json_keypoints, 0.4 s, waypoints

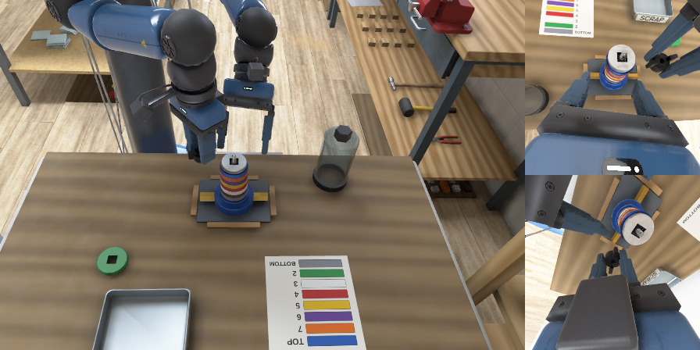R 517 -127 154, 1 1 -100, 100 8 1, 27. L 531 -43 131, 48 -47 -74, -70 -71 0, 76. Base. Camera 950 -355 653, -49 43 -76, 61 79 6
{"right": {"points": [515.7, -128.3, 274.3, 493.2, -129.2, 154.1, 539.8, -125.3, 154.5]}, "left": {"points": [473.1, 13.5, 219.8, 496.8, -77.4, 131.0, 564.6, -9.2, 131.4]}, "base": [0.0, 0.0, 0.000]}

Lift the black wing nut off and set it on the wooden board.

{"right": {"points": [432.8, -206.5, 203.5, 415.3, -205.8, 83.5, 451.4, -206.0, 83.6]}, "left": {"points": [464.6, 8.1, 206.5, 491.2, -85.3, 121.2, 558.9, -17.1, 121.8]}, "base": [0.0, 0.1, 0.000]}
